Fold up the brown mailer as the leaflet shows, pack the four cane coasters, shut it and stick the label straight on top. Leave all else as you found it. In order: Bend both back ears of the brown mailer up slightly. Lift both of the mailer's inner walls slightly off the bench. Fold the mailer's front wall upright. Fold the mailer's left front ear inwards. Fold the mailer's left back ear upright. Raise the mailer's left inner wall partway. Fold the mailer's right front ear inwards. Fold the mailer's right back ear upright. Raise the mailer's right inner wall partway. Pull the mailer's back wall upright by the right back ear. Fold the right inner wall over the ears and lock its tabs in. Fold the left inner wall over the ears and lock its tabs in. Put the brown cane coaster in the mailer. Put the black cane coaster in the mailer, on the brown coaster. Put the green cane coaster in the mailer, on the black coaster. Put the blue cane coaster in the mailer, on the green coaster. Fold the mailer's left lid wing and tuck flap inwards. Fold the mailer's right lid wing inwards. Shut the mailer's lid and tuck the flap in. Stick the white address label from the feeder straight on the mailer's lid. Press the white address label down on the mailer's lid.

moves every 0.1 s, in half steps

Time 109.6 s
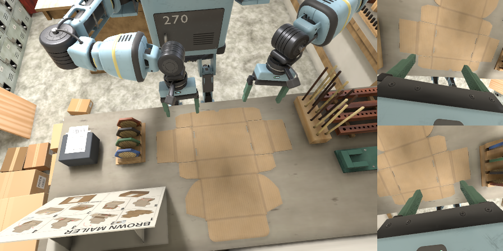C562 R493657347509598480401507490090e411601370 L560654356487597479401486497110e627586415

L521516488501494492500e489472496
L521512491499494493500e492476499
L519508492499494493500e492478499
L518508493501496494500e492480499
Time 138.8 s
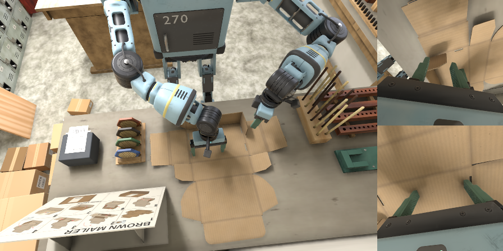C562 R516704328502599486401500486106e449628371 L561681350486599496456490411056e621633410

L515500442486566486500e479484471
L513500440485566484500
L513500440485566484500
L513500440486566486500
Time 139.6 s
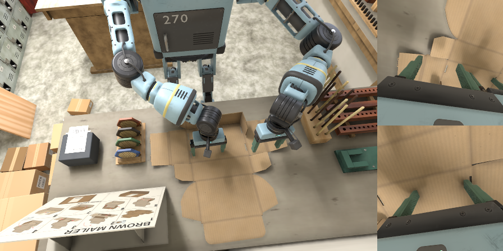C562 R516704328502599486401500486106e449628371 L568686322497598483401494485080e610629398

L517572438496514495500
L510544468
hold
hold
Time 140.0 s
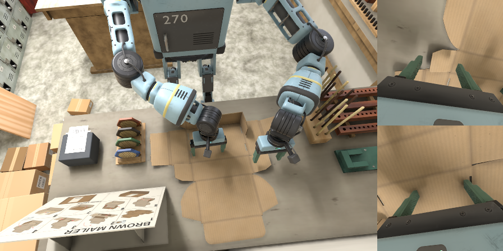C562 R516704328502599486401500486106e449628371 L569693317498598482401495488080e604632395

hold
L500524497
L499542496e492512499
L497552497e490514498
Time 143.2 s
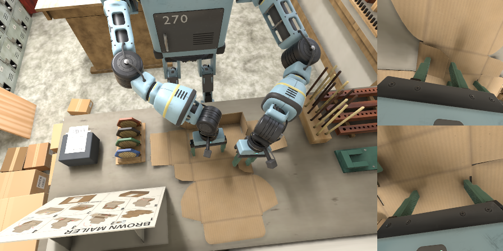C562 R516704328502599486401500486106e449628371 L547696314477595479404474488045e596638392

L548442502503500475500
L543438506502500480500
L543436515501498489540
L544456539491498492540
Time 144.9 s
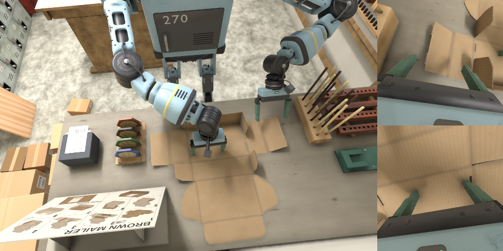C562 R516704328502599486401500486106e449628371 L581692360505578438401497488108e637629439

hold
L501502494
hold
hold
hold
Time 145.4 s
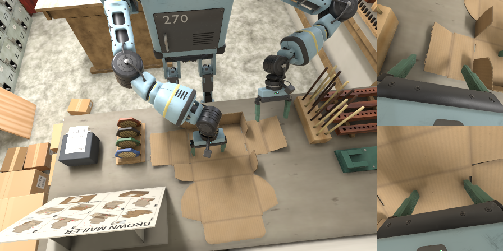C562 R516704328502599486401500486106e449628371 L581692360505578438401497488108e637629439

L500524497
L502544499
L500552500
L496544498e492516491
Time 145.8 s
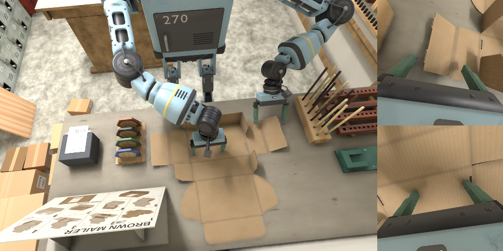C562 R516704328502599486401500486106e449628371 L581701360505578438401497488108e636632439

L485524497
L475502494
L474484493
L482476494
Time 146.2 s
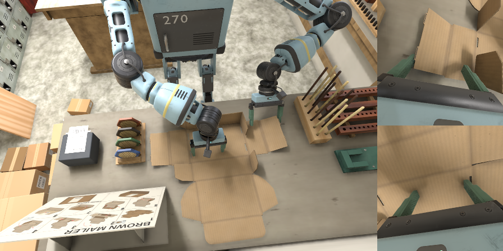C562 R516704328502599486401500486106e449628371 L577700359505578438401497487108e634635435

L485476497
L482476497
L478474495
L474474493501500502487
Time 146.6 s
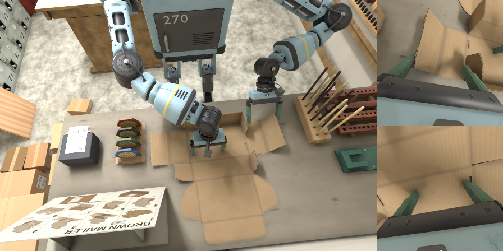C562 R516704328502599486401500486106e449628371 L573694359505578438401497487108e633634433

L475474494
L475474494500500500476
L475470494
L474468493501500502486
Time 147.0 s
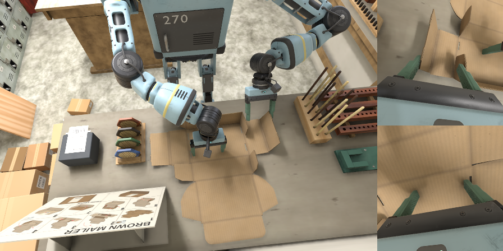C562 R516704328502599486401500486106e449628371 L567687358505579438401497487077e631635429

L474466493501500507500e495490481
L474464493499500511488
L472466494498500514500
L467472494498502514489
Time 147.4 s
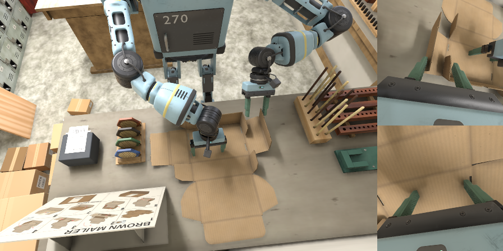C562 R516704328502599486401500486106e449628371 L561680357499578438401489487052e631633426

L461476493498500517500
L454482491497500518497
L448490490498500520500
L443496490498500520500
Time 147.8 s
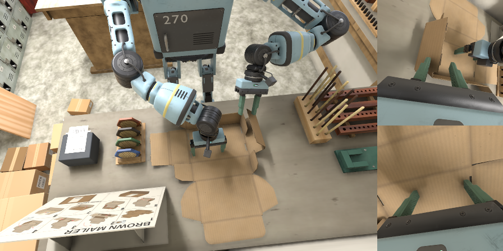C562 R516704328502599486401500486106e449628371 L551676356489576436404476487045e628636422

L441504491498500520500
L452510492500500516500e482518484
L509504498501500502500e509488505
L571494505502502486505
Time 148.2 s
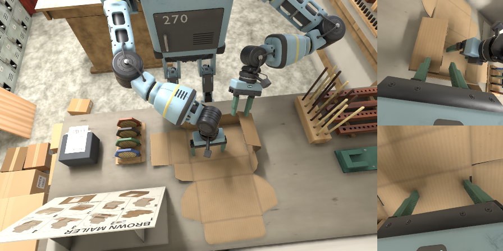C562 R516704328502599486401500486106e450628371 L548676356485575436405471488045e625638420

L602502508502502478500
L602508508502500478500
L585486506502500483500
R497520503501498502460 L562462501506500488540
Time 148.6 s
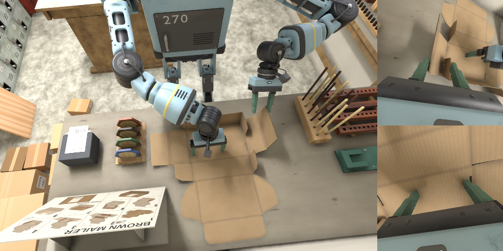C562 R516704328502599486401500486106e449628371 L567673358496578437402485488056e635629431

R493484503501498502460 L516468482521500491540
R487438503501500502460 L470488463537502491540
R483400498499504498472 L442496454542502492528e433506382
R476400512502514496460 L438502458542502492500
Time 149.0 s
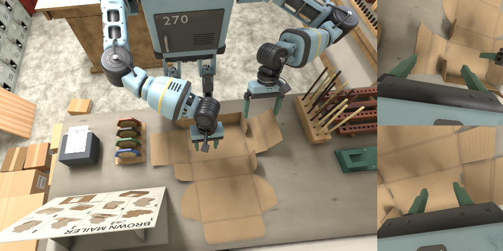C562 R513689329502599486401501488053e444622368 L561670350500591458401494486106e628627417

R462430536504536492464 L440512464538502493500
R449456551504556486500 L440522467531502493500
R441480561506566485500 L440532467523502497500
R439490562507568484500 L441540468516502500500
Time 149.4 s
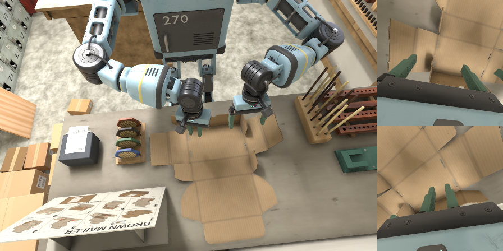C562 R502680340507599487405510529024e427616367 L549675343502598478401500487106e612629399

R439496562506568482500 L443546471510500500500
R441496561506568482500 L445548473507500499500
R444494561506568482500 L443546471508500501500
R445496562506568485500 L447544473507500502500
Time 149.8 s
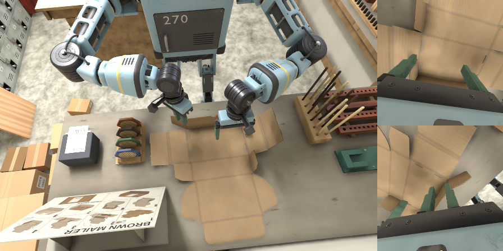C562 R489678352513598486433519571024e408619372 L537684336502599485401500488106e598633391

R453502566505568491500 L466528484
R467508570506570495500
R487518580505570503500
R504524582506564511500 L504504502
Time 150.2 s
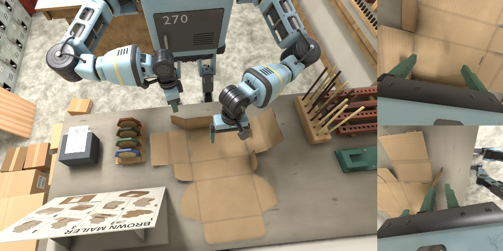C562 R483680369507598484477517596024e401623375 L534686335502599485401500488106e594635389

R509518552505540509500
hold
R498502501
R498502501500500500500
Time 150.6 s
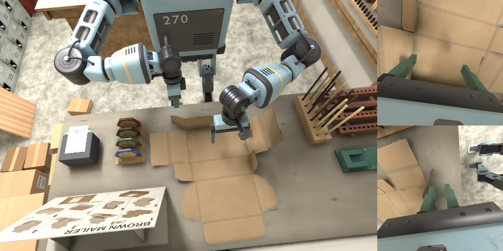C562 R484682373502599485488516598024e406626374 L534686335502599485401500488106e594635390

R500502500
L500502500
hold
R500502500 L498500501
L497500503e500492497
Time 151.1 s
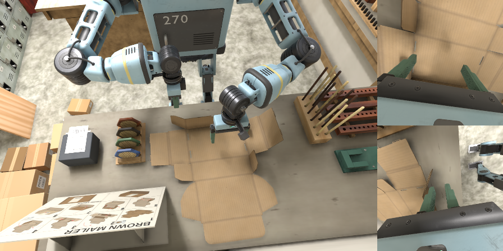C562 R484682373502599484488516598024e406626374 L534687335502599486401500488106e594635390

hold
hold
R500502500
hold
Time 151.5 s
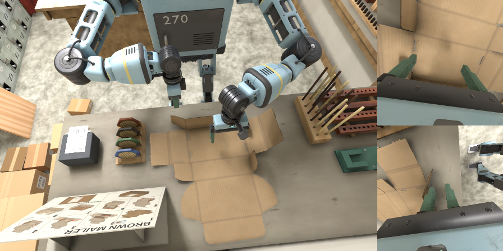C562 R484682373502599484488516598024e406626374 L534687335502599486401500488106e594634389

R498520501494500499500 L500516500
R494556505486500498500 L498546501
R491584505478498498500 L497568503502498499500
R496592498473498496500 L496574501
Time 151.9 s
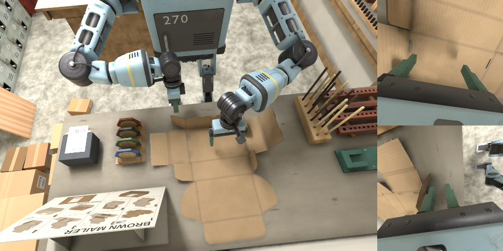C562 R483695373504596473487528595024e405632376 L533697335502599486401500487106e592638390

R492570486479500496500 L497562500
R480534472 L498544501
R473508457 L500528503
R478500451 L500524503
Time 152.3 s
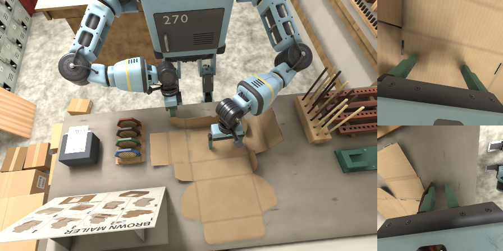C562 R479702366505594466488534593024e401635379 L533704335502599485401500487106e591642392

R487500449500500500504 L501528504
R497502446500498497500 L501532507
R504502448505496493516 L501534507
R513500459514496489500e495486494
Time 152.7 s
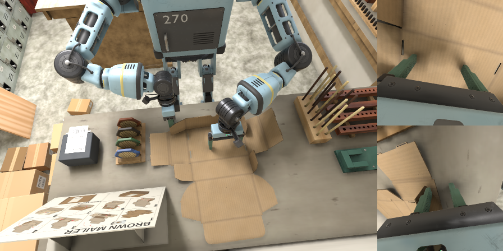C562 R479702356508595469487532594042e399633379 L533704335502599485401500487106e591642392

R519498472517496486519e498486494
R523496487517496486500
R522494495518496488500
R523496500518496488500
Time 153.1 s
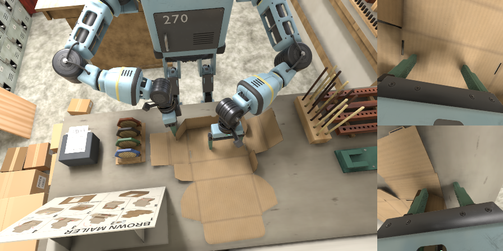C562 R483702354518597483487519597060e399631378 L533704335502599485401500487106e591642392

R523496500518498488510
R524494501518498488500
R526492500517498489500
R524492501517498489500
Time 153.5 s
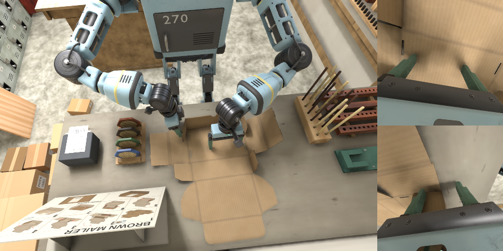C562 R488700355526596496487507599071e401632378 L533704335502599485401500487106e591642392

R527492501516498487495
R534492501514498486500
R535492502510500490490
R535492508503500495500
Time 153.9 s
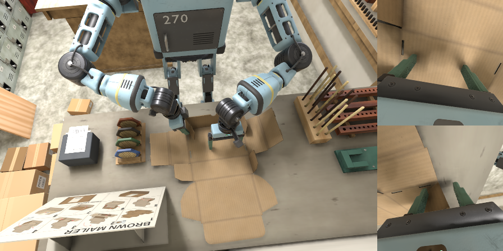C562 R495699356534594505487500599060e403634377 L533704335502599485401500487106e591642392

R530494509
R527494501
R516496495500500500460
R508498494500500500460
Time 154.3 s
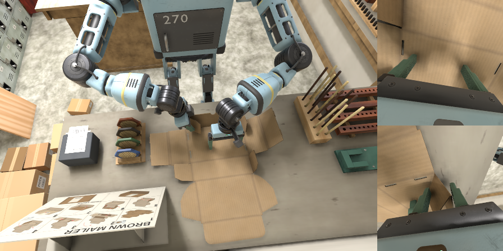C562 R500697357534594505487500599039e407634376 L533704335502599485401500487106e591642392

R502500496500500500460
R499502496500500500490
R497502497500500500491
R499502498501500502480
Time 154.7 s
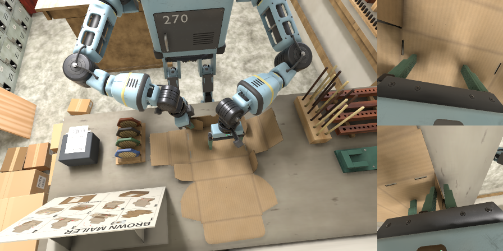C562 R500697357534594504487501599013e407634376 L533704335502599485401500487106e591642392

hold
hold
R498502504504498499528
R496502501
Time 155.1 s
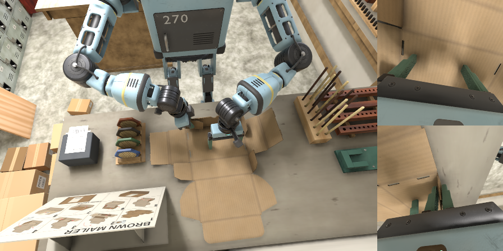C562 R500698357534594504488501599017e408634376 L533704336502599485401500487106e591642392

R493502495
R493500488
R487496484500498500508
R478490482
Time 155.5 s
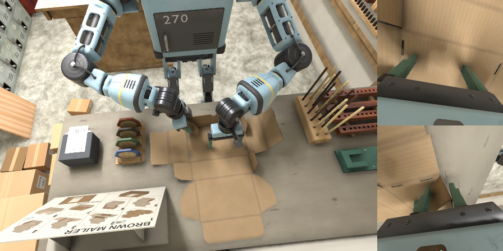C562 R497697355534594504487500599043e406633376 L533704336502599485401500487106e591642392

R467476485501500504500
R460458491499500511500
R463442499498500514500
R474434506500500513500
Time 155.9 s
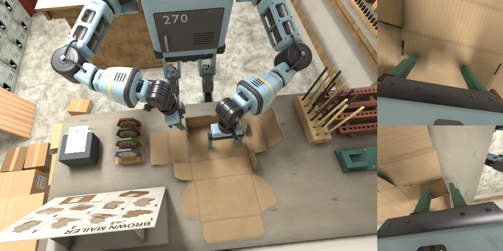C562 R490687354527596503487500599042e402627376 L533704336502599485401500487106e591642392

R487446493496484511537
R495474465489458512500
R500494446486440511500
R499500439483434511500
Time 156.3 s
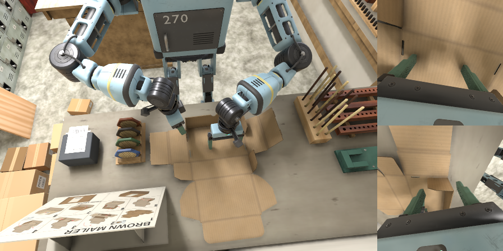C562 R489681347518598502456506589079e405621373 L533704336502599485401500487106e591642392

R499500439483432511500
R501498438483432511500e536478484
R502498439483434511500
R501498438483434511500
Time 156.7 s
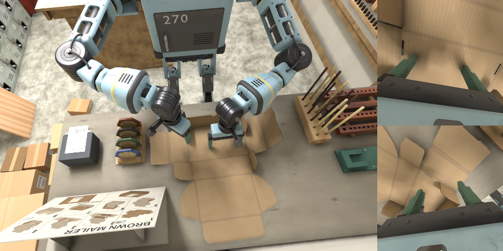C562 R489680334511599496418511556079e413617370 L533704336502599485401500487106e591642392

R501500438483432511500
R501500438482432509500
R502508432482432509500
R502520423483434511500
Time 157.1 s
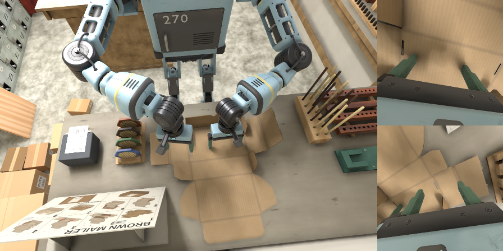C562 R489681320507599487401508508079e419616368 L533704336502599485401500487106e591642392

R502542419486448508500
R499572419493470503500
R497572438497488503500
R498540468498496501500
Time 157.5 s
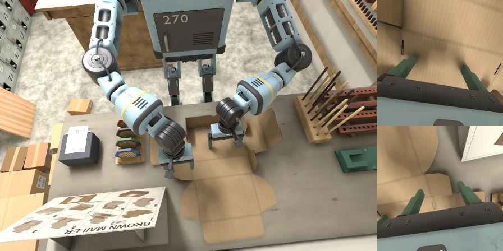C562 R489693306507598484401505487079e431622368 L533704336502599485401500487106e591642392

hold
hold
hold
hold
hold
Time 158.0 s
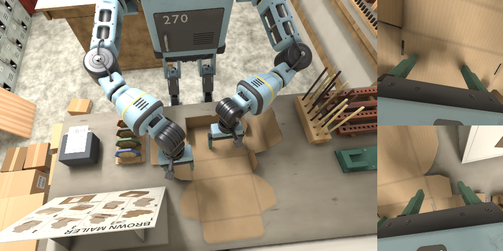C562 R489693306507598483401505487079e431622368 L533704336502599485401500487106e591642392

R501504494
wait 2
R500504497
hold
R500506497
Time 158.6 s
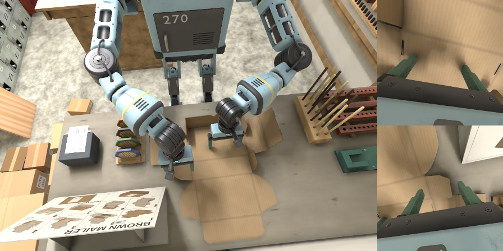C562 R489693306507598483401505487079e432622368 L533704336502599485401500487106e591642392

R500522497
R499542498
R499550498
R502546499
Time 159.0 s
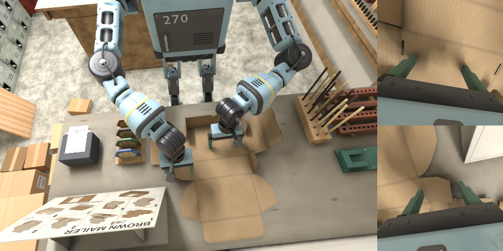C562 R489701306507598483401505487079e433626369 L533704336502599485401500487106e591642392

R516530500
R527510501500500500492
R526492500
R512482498500500500490
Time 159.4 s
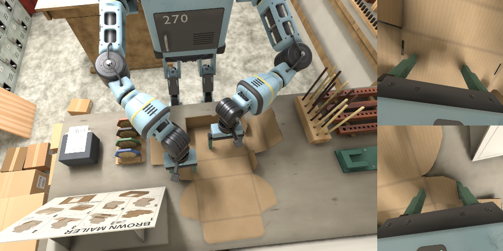C562 R492702307506598483401504488068e437627369 L533704336502599485401500487106e591642392

R517474499502500499500
R523476500502500499496
R526480500
R530486502502500499494
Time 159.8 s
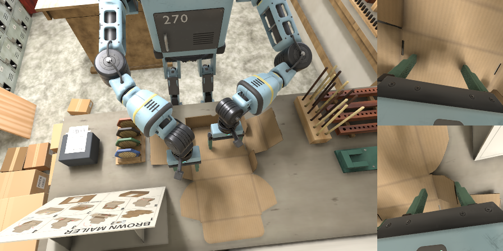C562 R496696307507598483401505488059e438625369 L533704336502599485401500487106e591642392

R532492502
R537494501502500499488
R536488500501500494500
R531484500501500489494
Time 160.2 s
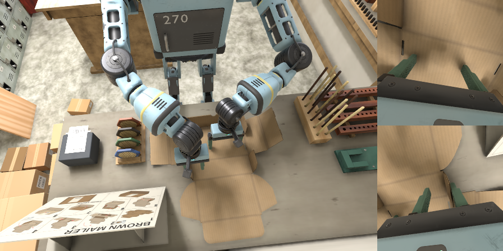C562 R503694308510598484401508488041e444624369 L533704336502599485401500487106e591642392

R528492500502500483500
R531502500502500480495
R531514500502500480500
R528520500502500480500
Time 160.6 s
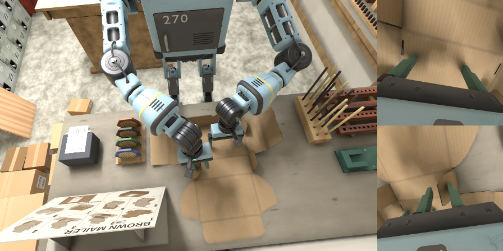C562 R510694309523596485403521488036e443625369 L533704336502599485401500487106e591642392

R524524501502500480500
R520526499502500483500
R516528497503498487500
R512528498502500490500
